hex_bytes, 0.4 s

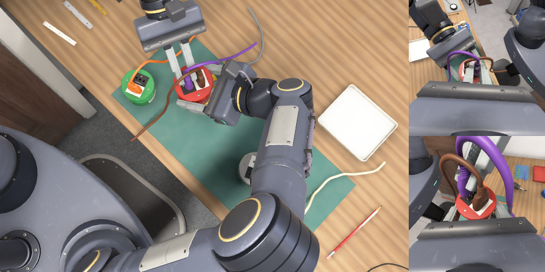R -26 846 272, -77 56 32, 39 0 92, 69. L -36 777 271, 26 69 -68, -93 0 -36, 13. Camera 1034, 0 98 20, 100 0 0

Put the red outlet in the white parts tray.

8008008008008008007567B1803854800800800FFF
